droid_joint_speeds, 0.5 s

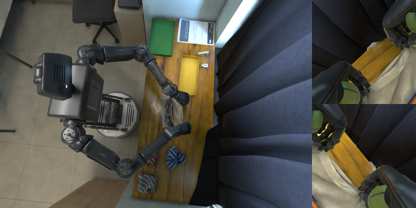R joints 84 31 -95 75 -114 44 -146, 645 -115 844, 5 4 -100, 93 37 6, 0, tips 16 44 122, 21 57 125, 4 53 124, -13 51 122, -28 54 109. L joints 71 20 -75 78 41 -65 50, 630 43 848, 7 -3 -100, -98 18 -7, 0, tips 16 -43 123, 22 -56 126, 4 -54 125, -12 -49 121, -27 -52 109. Torso joints 354. Base. Camera 467 -190 1922, -2 20 -98, 100 8 0

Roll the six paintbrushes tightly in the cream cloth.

[-0.07, -0.12, 0.00, -0.26, 0.00, -0.11, -0.07, 1.00, 0.000, 0.000, 0.000, 0.000, 0.000, 0.000, 0.000, 0.000, 0.000, 0.000, 0.000, 0.000, 0.000, 0.000, 0.000, -0.02, -0.09, -0.01, -0.26, -0.02, 0.20, -0.09, 1.00, 0.000, 0.000, 0.000, 0.000, 0.000, 0.000, 0.000, 0.000, 0.000, 0.000, 0.000, 0.000, 0.000, 0.000, 0.000, 0.000, 0.000, 0.000, 0.000]
